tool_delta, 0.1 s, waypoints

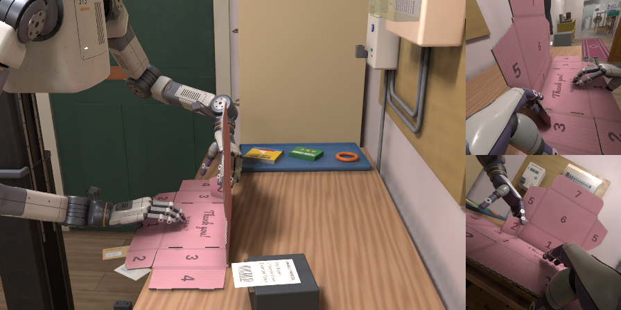R -185 574 1074, 65 74 17, 75 -66 -2, 96, tips 14 -9 124, 21 100 126, 4 104 125, -13 102 122, -28 100 104. L -68 507 1245, -38 87 -30, -50 8 86, 93, tips 15 12 123, 25 -109 123, 4 -83 126, -13 -107 122, -28 -104 102. Base. Camera 1331, -1 34 94, 100 2 0

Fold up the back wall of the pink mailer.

R492499496502499501489t501508502i500498500m500496500r501499500l501498502 L496504512494498503498t500500500i495504501m506500500r501501500 B500500500
